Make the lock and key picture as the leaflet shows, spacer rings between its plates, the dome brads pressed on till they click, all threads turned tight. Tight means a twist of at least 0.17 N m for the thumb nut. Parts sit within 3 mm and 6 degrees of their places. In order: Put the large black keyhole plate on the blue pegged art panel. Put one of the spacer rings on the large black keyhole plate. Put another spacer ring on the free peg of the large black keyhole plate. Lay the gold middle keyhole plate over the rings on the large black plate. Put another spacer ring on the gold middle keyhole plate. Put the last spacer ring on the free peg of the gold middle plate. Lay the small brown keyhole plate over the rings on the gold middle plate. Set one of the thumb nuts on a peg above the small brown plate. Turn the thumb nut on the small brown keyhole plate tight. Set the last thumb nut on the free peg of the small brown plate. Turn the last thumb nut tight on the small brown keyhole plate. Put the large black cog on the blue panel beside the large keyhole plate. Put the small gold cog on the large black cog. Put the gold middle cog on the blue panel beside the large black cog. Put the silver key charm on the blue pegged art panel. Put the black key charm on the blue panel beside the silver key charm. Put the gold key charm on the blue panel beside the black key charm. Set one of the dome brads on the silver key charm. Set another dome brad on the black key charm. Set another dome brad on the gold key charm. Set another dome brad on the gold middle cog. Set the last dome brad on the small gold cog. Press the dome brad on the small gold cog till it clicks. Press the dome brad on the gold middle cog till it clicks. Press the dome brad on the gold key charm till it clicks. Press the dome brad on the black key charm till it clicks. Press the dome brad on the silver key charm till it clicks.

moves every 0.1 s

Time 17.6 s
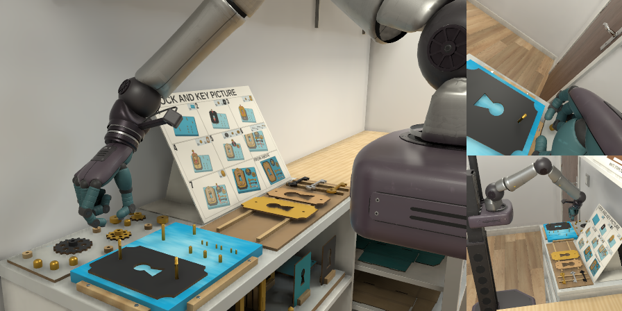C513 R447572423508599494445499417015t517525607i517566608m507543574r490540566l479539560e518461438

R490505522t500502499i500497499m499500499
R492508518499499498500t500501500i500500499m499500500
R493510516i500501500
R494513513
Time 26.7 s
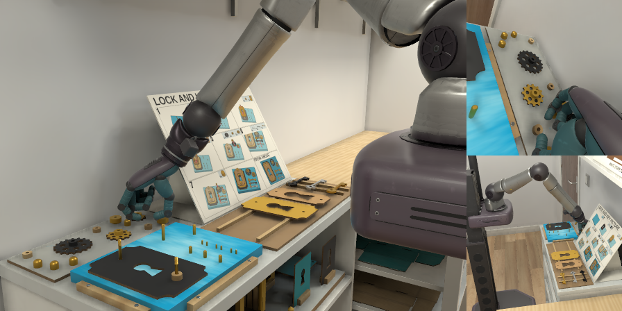C513 R455585460500600500401500489012t517528606i517566608m506543574r490540566l479539559e535464449

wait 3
R501499499
hold
hold
R501504499
R501509499
R501513499
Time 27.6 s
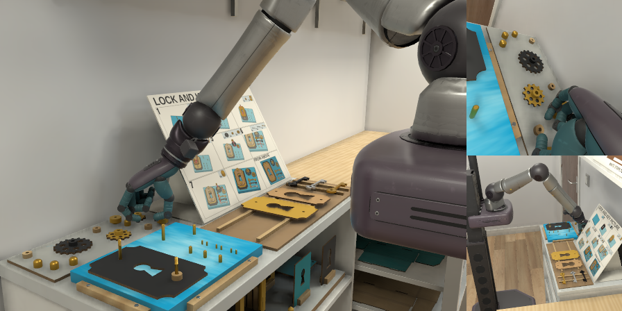C513 R455585460500600500401500489012t517528606i517566608m506543574r490540566l479539559e535465449

R501513499t500505500i500495500
R501509499
R501506499i500495500
Ri501494500
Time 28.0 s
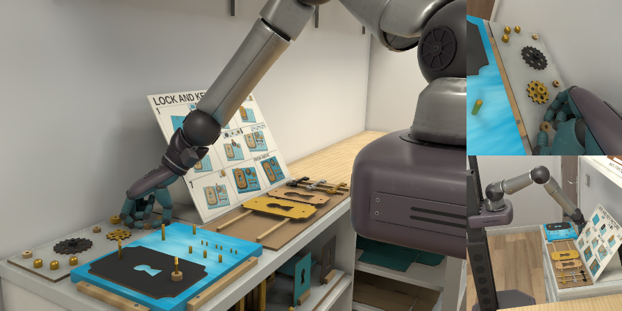C513 R455589460500600500401500489006t517532606i518562608m506543574r490540566l479539559e535468451

hold
Rt500502500i500495500
Rt500503500i500495500
Ri500495500
